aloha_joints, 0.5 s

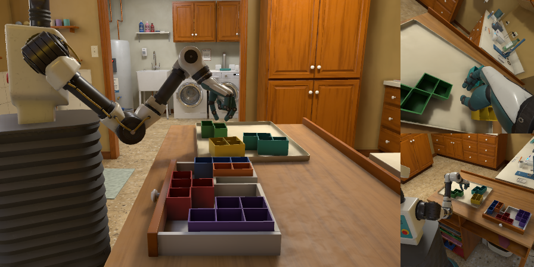R joints 42 -3 103 -22 -106 19, 555 -266 100, -1 0 -100, 86 -51 0, 18, tips 15 31 124, 24 63 125, 7 63 125, -10 41 66, -22 39 60. Torso joints 289. Base. Camera 69 -1215 314, 38 89 -25, 92 -40 -1
[0.729, -0.051, 1.796, -0.380, -1.854, 0.332, 0.18, 0.015, 0.031, 0.124, 0.024, 0.063, 0.125, 0.007, 0.063, 0.125, -0.010, 0.041, 0.066, -0.022, 0.039, 0.060, 0.289, 0.000, 0.000, 0.000]

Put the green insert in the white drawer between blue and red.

[0.728, -0.049, 1.794, -0.376, -1.852, 0.334, 0.18, 0.015, 0.030, 0.124, 0.023, 0.063, 0.125, 0.007, 0.063, 0.125, -0.010, 0.041, 0.065, -0.021, 0.038, 0.059, 0.289, -0.022, 0.017, 0.172]
